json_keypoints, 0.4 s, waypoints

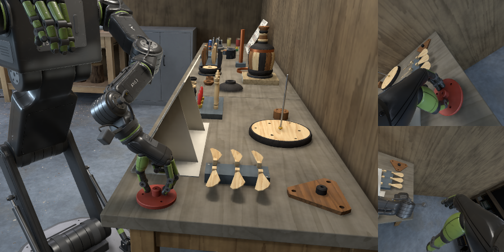R 448 -205 375, 0 0 -100, 100 0 0, 96, tips 15 -12 123, 21 106 124, 4 106 125, -13 107 122, -28 104 102. L 567 -52 28, -1 0 -100, -78 -63 0, 27, tips 15 -26 125, 23 -68 125, 6 -68 125, -10 -40 66, -21 -39 59. Base. Camera 1095 -523 464, -62 69 -36, 74 67 1
{"right": {"points": [448.2, -205.0, 494.8, 389.9, -204.8, 374.9, 505.9, -204.9, 374.7], "thumb": [14.9, -12.0, 123.1], "index": [21.1, 105.7, 124.2], "middle": [3.9, 106.3, 125.3], "ring": [-12.5, 106.7, 121.6], "little": [-28.2, 104.4, 102.2]}, "left": {"points": [567.7, -52.5, 148.4, 548.7, -66.6, 28.4, 585.4, -37.2, 28.4], "thumb": [15.3, -26.0, 124.6], "index": [23.5, -68.2, 125.3], "middle": [6.0, -67.8, 125.4], "ring": [-9.9, -40.3, 65.7], "little": [-21.1, -39.0, 59.4]}, "base": [0.0, 0.0, 0.000]}

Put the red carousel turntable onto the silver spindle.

{"left": {"points": [567.7, -52.4, 148.4, 554.2, -62.1, 28.4, 579.8, -41.7, 28.3], "thumb": [15.3, -33.6, 124.6], "index": [23.5, -60.2, 125.3], "middle": [6.0, -59.8, 125.4], "ring": [-10.2, -40.3, 65.5], "little": [-21.7, -39.7, 58.7]}, "base": [0.2, 0.1, 0.000]}
